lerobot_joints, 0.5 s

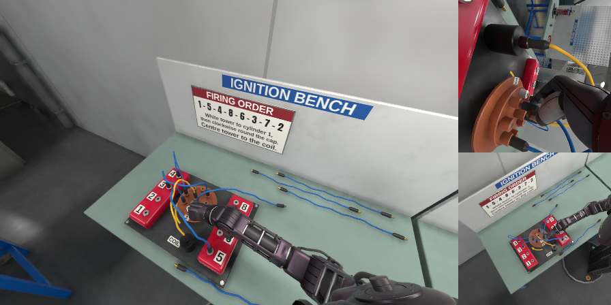R joints 12 20 -45 98 21 -31 -63, 473 29 936, 79 1 -61, -1 100 1, 3, tips 10 28 104, 14 50 105, 6 37 53, -9 36 47, -18 35 42. Torso joints 845. Base. Camera 128 -19 1568, 68 -15 -71, -22 -98 0
{"j1.pos": 11.9, "j2.pos": 19.9, "j3.pos": -45.2, "j4.pos": 98.4, "j5.pos": 20.8, "j6.pos": -31.5, "j7.pos": -62.9, "grip.pos": 4, "thumb_x.pos": 10.1, "thumb_y.pos": 28.1, "thumb_z.pos": 103.8, "index_x.pos": 13.5, "index_y.pos": 50.0, "index_z.pos": 105.3, "middle_x.pos": 5.6, "middle_y.pos": 37.4, "middle_z.pos": 53.0, "ring_x.pos": -8.6, "ring_y.pos": 35.8, "ring_z.pos": 46.7, "little_x.pos": -18.3, "little_y.pos": 35.0, "little_z.pos": 42.4, "t1.pos": 845.3, "forward.pos": 0.0, "left.pos": 0.0, "turn_left.pos": 0.0}

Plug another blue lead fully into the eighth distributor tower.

{"j1.pos": 13.5, "j2.pos": 20.1, "j3.pos": -45.0, "j4.pos": 101.2, "j5.pos": 22.6, "j6.pos": -37.5, "j7.pos": -61.1, "grip.pos": 11, "thumb_x.pos": 9.7, "thumb_y.pos": 25.2, "thumb_z.pos": 103.9, "index_x.pos": 13.2, "index_y.pos": 53.1, "index_z.pos": 105.6, "middle_x.pos": 5.6, "middle_y.pos": 37.5, "middle_z.pos": 53.0, "ring_x.pos": -9.0, "ring_y.pos": 35.3, "ring_z.pos": 47.2, "little_x.pos": -17.9, "little_y.pos": 35.0, "little_z.pos": 42.4, "t1.pos": 845.2, "forward.pos": 0.0, "left.pos": 0.0, "turn_left.pos": 0.0}
